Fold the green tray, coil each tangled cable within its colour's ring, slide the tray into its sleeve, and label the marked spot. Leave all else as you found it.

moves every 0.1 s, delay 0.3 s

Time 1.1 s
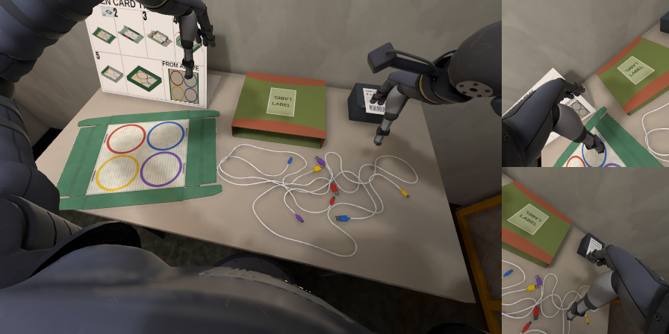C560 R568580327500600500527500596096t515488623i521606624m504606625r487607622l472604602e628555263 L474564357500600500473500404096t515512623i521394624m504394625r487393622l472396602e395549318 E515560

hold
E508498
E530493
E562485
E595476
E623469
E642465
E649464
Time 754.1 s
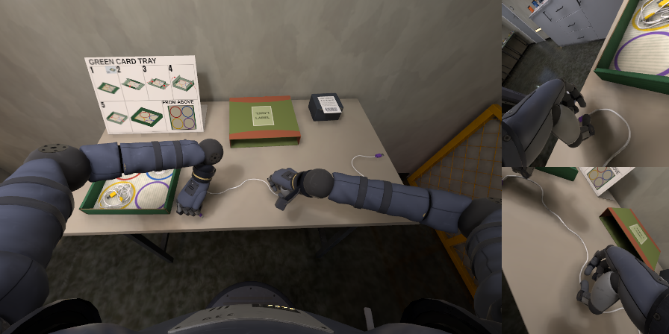C554 R524657335499600500444499583003t518534606i518560608m506543574r490540566l479539559e610591284 L453658324500600500562500578005t517468606i518438608m506457574r490460566l479461560e410579307 E500554

R504501499500507500500 L499508498500503500500
R508504498500515500500 L498517495500506500500
R511510497500522500500 L498520495500506500500
R511515497500526500500 L499517498
R508517498500521500500 L500511500
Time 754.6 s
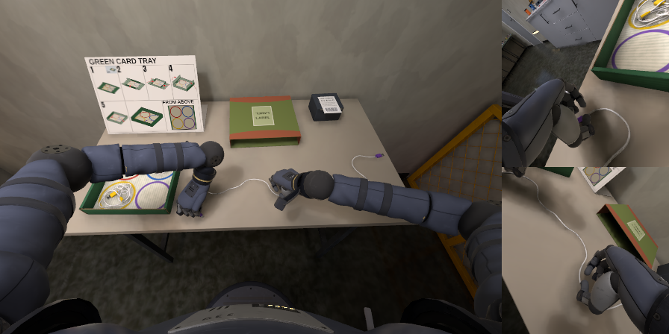C554 R526658335500600500453500588003t518534606i518560608m506543574r490540566l479539559e611593281 L453662323499600500566500575005t517468606i518438608m506457574r490460566l479461560e411581307 E500554

R503516499500511500500
R500511500500504499500
hold
Lt500500501
Li499500502
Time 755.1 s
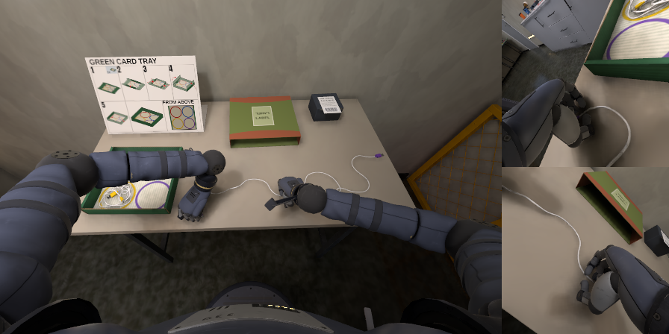C554 R530665334499600500480500598003t518534606i518560608m506543574r490540566l479539559e608601277 L453666323499600500568500573005t517468606i518438607m506457574r490460566l479461560e412583307 E500554

Ri499501501 Lt500498501i499501502
Lt500496500i500504501
Lt500496500
R500502500i499501502 Lt500497500i500505500
Li500504501
Lt500499500i500504501
Ri499502502 Lt500504500i500504501
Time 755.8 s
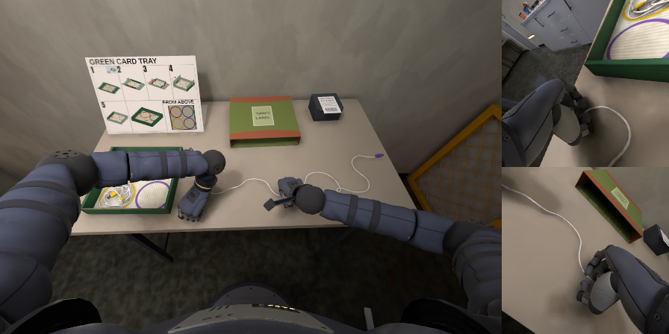C554 R530665335500600500480500598002t518534606i518559607m506543574r490540566l479539559e607601277 L453666323499600500568500573000t517464606i518441607m506457574r490460566l479461560e412583307 E500554

Lt500504500i500504501
L500503501i500504500
Li500504500
hold
Li500503501
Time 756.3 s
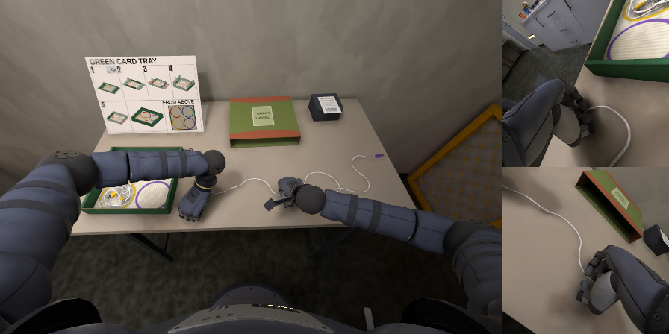C554 R530665335500600501480499598002t518534606i518559608m506543574r490540566l479539559e607601277 L453666323499600500568500573000t517466606i519446607m506457574r490460566l479461560e412583307 E500554

hold
Li500503500
Ri499503502 Lt500498500i500501500m500500499r500500499
Lt500495499i500502499m500500497r500500497l500500498
Ll501500497
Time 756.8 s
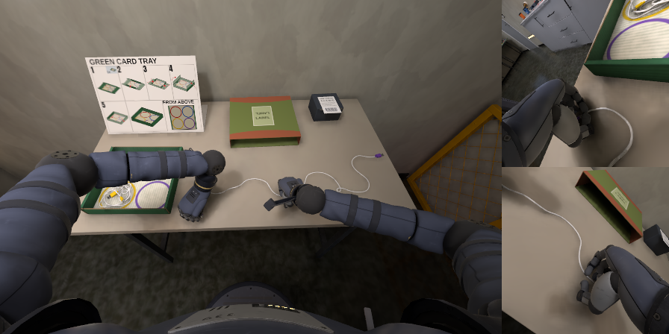C554 R530665335500600501480499598002t518534606i518559608m506543574r490540566l479539559e607601277 L453666323499600501568500573000t517467606i520450607m506457574r490460566l479461560e412583307 E500554

Li501503499m500500497r500500497
Lt501497499m500500497r500500497l501499497
Lm500500497r500500497
Lt500497499i500503499m500500497r500500497l500500498
Lm500500497r500500497l500500498
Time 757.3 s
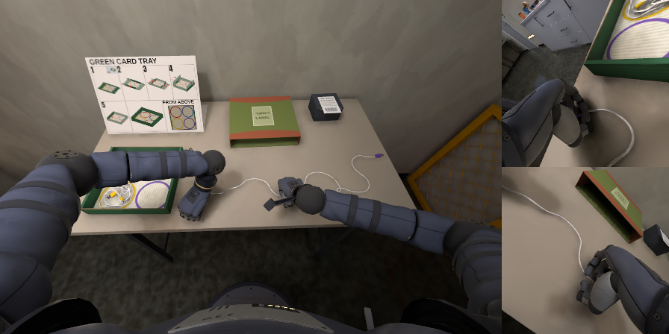C554 R530665335500600501480499598003t518534606i518560608m506543574r490540566l479539559e607601277 L453666323499600501568500573000t518464606i520451606m506457570r490460562l479461556e412583307 E500554

R500502500499498500500 L501502501500496499500m500500497r500499498
R503502501499493500500 L504502499500481499500i500503499l500499498
R505502502500488500500e510488503 L508501497500465499500m500499498r499499499
R507502502500485500500 L512501497499453499500t500496499r499499499l500499499e490508491
R508502503500484499500i499503503 L514500498499445500500e486508488
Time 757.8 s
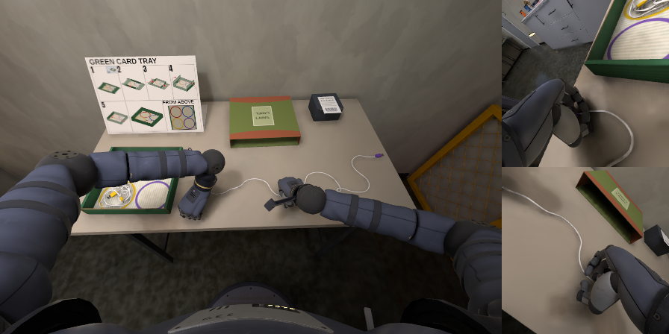C554 R530665335500600500476500597003t518534606i518560608m506543574r490540566l479539559e608600277 L453666323500600501559499580000t518464606i520451606m507457566r491459559l479460553e412584306 E500554

R509502502499484499500 L515500499500442500500r500499499e479508483
R509503502499484500500 L515500500500441499500i501504498r500499499e474508479
R509503502499484500500 L516499503500441499500e472506477
R509503502500483499500 L516499506500442499500e472504475
R510504502500484499500i499501501 L516499509500444499500e473503475
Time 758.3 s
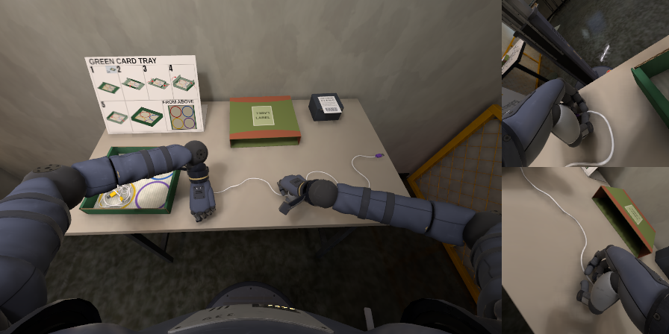C554 R532665335500600500453500588003t518534606i518561609m506543574r490540566l479539559e613594279 L460666322499600501478499598000t517464606i520451607m507455565r490458558l479459552e406587301 E500554

R510504501499484500500 L515499510500447499500e475501476
R510504501499484500500 L512498509501452499500
R510503502499484499500i500499501 L510498507501457499500
R510503502499484499500 L507498506500463499500
R509504502500486500500i500498500 L506499505500468499500
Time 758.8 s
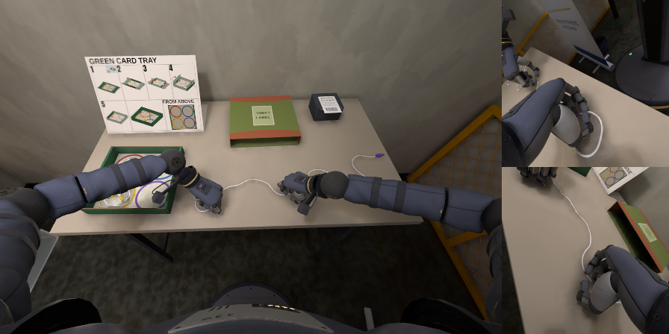C554 R536665336499600500427499568004t518534606i518562609m506543574r490540566l479539559e617583283 L468665326499600500403499526000t518464606i520451607m507456565r490458557l479459552e391589287 E500554

R507504501500492500500 L504499505501472500500
R505503500i500498500 L504499504500474500500
Ri500498500 L504499504500475500500
L504499503500475500500
Ri500498500 L503499504501473500500
